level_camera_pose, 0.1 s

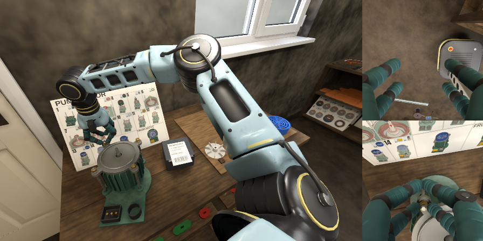R -272 385 406, -5 98 17, 95 0 31, 0, tips 18 -7 130, 19 7 130, -19 14 130, -19 -11 131. L -450 334 -226, 0 100 1, 65 0 76, 56, tips 19 36 131, 19 -36 131, -19 -37 131, -19 36 131. Base. Head -49 37. Camera 574, 0 61 79, 100 0 0
R432596352495598517595500531000t500500500i500500500m500500500r500500500 L388583193500600501565500576056t500500500i500500500m500500500r500500500 B500500500 E500500

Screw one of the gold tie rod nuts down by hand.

R432596352495598517595500532010t500492501i500508501m500502501r500496500 L388583193500600500565500576056 E501500
